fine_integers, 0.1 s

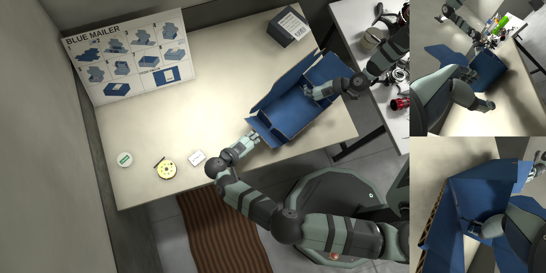R 500 -178 36, 65 -22 -72, 26 96 -5, 0, tips 13 29 105, 17 38 104, 3 40 104, -10 40 101. L 545 169 103, -7 -39 -92, 15 90 -40, 63, tips 13 -1 104, 18 -77 105, 4 -77 105, -10 -78 102. Base. Camera 478 509 1291, 18 -22 -96, -80 -60 -1
49953,-17843,3552,2935,23699,-1912,0,1278,2905,10464,1727,3844,10422,348,4046,10365,-1010,3976,10058,54535,16939,10302,-2532,-30324,6325,6270,1262,-142,10436,1788,-7687,10539,379,-7658,10501,-1040,-7772,10249,0,0,0

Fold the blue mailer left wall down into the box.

50004,-17892,3277,2938,23688,-1912,8,1615,5510,9353,1530,2103,9444,383,3806,10198,-958,3704,9919,53909,13521,12316,-2397,-30340,6338,6333,1279,-83,10402,1784,-7673,10533,382,-7693,10501,-1038,-7790,10248,-5,1,-4
